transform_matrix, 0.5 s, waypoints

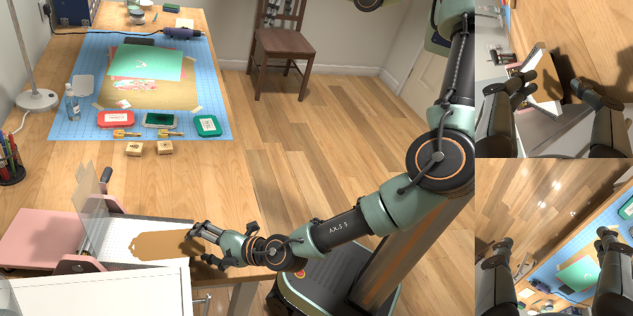R 656 -237 1078, 0 0 -100, 0 100 0, 126, tips 0 -75 146, 12 74 147, -12 74 147. L 326 602 811, 81 7 -58, -58 -4 -82, 52, tips 0 35 145, 12 -34 147, -12 -34 147. Camera 52 1000 1508, 36 -67 -65, -81 -57 13
right matrix: -1.000 0.000 -0.002 0.656 0.000 1.000 -0.002 -0.237 0.002 -0.002 -1.000 1.078; gripper: 0.126; thumb: 0.000 -0.075 0.146; index: 0.012 0.074 0.147; middle: -0.012 0.074 0.147
left matrix: 0.080 -0.577 0.813 0.326 -0.997 -0.044 0.067 0.602 -0.003 -0.816 -0.579 0.811; gripper: 0.052; thumb: 0.000 0.035 0.145; index: 0.012 -0.034 0.147; middle: -0.012 -0.034 0.147

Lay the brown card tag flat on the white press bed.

right matrix: -1.000 0.001 -0.002 0.657 0.001 1.000 -0.002 -0.237 0.002 -0.002 -1.000 1.077
left matrix: 0.347 -0.743 0.572 0.321 -0.938 -0.264 0.226 0.599 -0.017 -0.615 -0.788 0.811
